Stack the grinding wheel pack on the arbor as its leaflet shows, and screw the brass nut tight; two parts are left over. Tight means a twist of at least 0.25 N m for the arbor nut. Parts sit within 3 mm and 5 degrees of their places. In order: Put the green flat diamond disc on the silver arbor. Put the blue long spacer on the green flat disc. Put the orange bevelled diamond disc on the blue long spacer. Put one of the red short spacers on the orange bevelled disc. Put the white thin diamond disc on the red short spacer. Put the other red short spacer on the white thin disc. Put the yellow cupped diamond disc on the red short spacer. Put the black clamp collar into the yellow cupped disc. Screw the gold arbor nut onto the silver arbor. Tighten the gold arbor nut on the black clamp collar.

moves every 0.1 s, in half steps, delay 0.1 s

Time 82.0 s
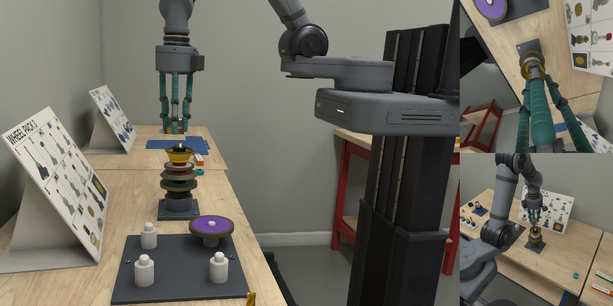C513 R464545488500600500420499440039e505430495

R508528514
R501518502
R498506501
hold
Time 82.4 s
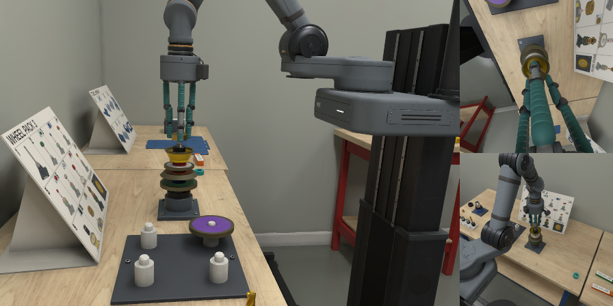C513 R466550490500600500425500434039e504431498

hold
hold
hold
R499506498
R501510497
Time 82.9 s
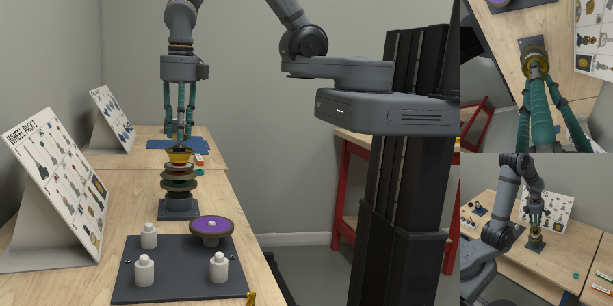C513 R466550491500600500425500434039e504431498

R502512499
R500510500
R500508500
R500506500
